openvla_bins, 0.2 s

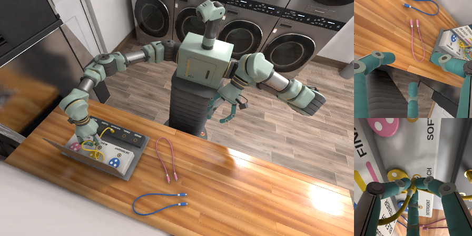R -408 122 780, -4 72 70, 80 -39 45, 9, tips 0 -13 145, 10 6 145, -11 7 145. L 156 -10 673, -47 75 46, -59 11 -80, 66, tips 0 41 143, 35 -20 143, -35 -20 143. Base. Camera 866, 8 -53 -85

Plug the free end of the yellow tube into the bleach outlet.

117 122 129 128 128 128 12 128 128 128 128 128 128 128 128 128 128 128 128 128 128 128 118 128 128 128 128 128 128 128 128 128 128 128 128
